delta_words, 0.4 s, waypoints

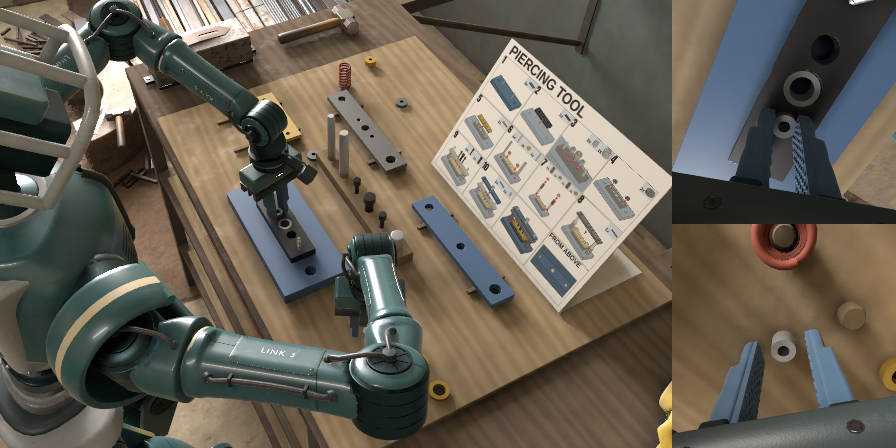R 48 1032 642, 0 100 0, 100 0 -5, 33. L -117 1000 887, 4 100 -4, -74 0 -67, 16. Base. Camera 1065, 0 76 65, 100 1 0

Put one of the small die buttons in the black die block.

R down 1 close 33 L right 0 open 15 B500500500
